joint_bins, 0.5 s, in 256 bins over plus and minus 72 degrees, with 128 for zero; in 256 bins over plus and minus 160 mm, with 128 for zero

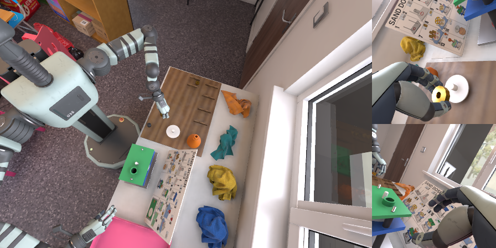R joints 106 54 38 71 -38 -61 -52, 534 -238 1006, -15 64 -75, 48 71 51, 50, tips 13 8 105, 20 71 105, 5 71 105, -8 34 55. L joints 71 86 108 138 58 23 -61, 395 281 913, 0 0 -100, -97 26 0, 22, tips 13 -21 104, 20 -55 105, 5 -56 105, -8 -36 46. Torso joints 728. Base. Camera 677 -5 1829, -14 33 -93, 79 60 10

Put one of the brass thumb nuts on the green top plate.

129 128 127 129 128 128 128 157 128 128 128 128 128 128 128 128 128 128 128 128 165 76 112 129 167 132 190 23 128 128 128 128 128 128 128 128 128 128 128 128 126 128 128 128
